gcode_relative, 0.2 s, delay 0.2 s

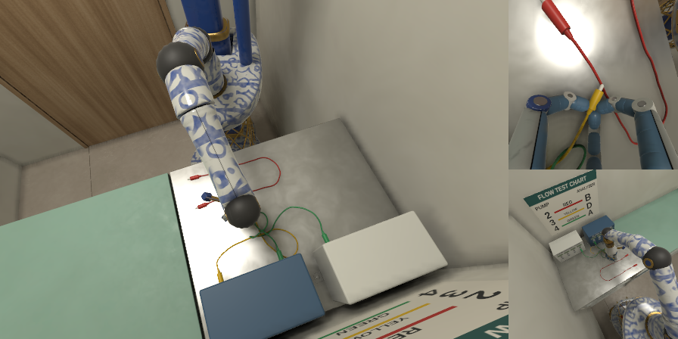R 528 139 1, -36 -13 -92, -69 70 17, 8, tips 0 -15 130, 8 9 131, -7 6 130. Base. Camera 761 218 731, -43 -4 -90, -1 100 -4

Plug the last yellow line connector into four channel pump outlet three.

G91 G1 X-1.8 Y6.7 Z17.9 A-0.1 B-0.1 C-0.9 S0.0
M100 (thumb) 0.0 3.6 -2.5
M100 (index) -4.8 -2.6 -4.1
M100 (middle) 4.5 -2.5 -3.8
